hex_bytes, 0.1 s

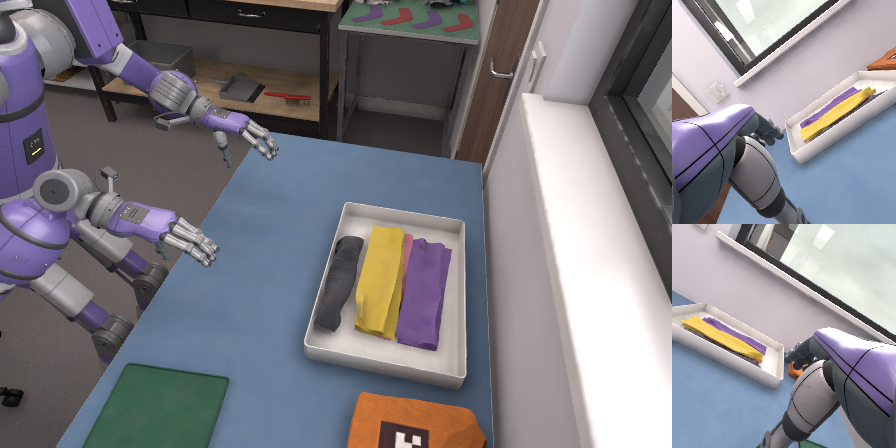R -254 591 529, 42 91 -2, 87 -41 -25, 96, tips 15 -12 123, 22 105 124, 4 106 125, -12 106 122. L -185 592 829, 40 91 -10, -88 41 21, 96, tips 15 12 123, 21 -105 124, 4 -106 125, -13 -107 122. Base. Camera 762, 2 69 72, 100 -3 0

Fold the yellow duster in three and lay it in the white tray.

80080080080080080000C80080080080080080080080080080080080080080080080080080000C80080080080080080080080080080080080080B800800
